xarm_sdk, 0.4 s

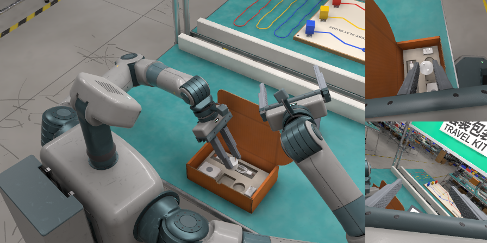R 531 -154 485, 72 67 -19, 69 -63 37, 128. L 464 -29 131, 10 -50 -86, -98 -19 0, 35. Base. Camera -292 -707 1317, 45 54 -71, 73 -68 -5
right.set_servo_cartesian([530.8, -154.1, 484.9, 117.7, -65.6, 107.5])
right.set_gripper_position(850)
left.set_servo_cartesian([464.2, -28.9, 131.0, -180.0, -30.7, -79.1])
left.set_gripper_position(234)
base.move(0.0, 0.0, 0.0)

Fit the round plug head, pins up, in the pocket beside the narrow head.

right.set_servo_cartesian([530.5, -153.9, 485.1, 117.5, -65.5, 107.8])
left.set_servo_cartesian([462.1, -65.0, 83.0, -179.7, -31.1, -79.5])
left.set_gripper_position(164)
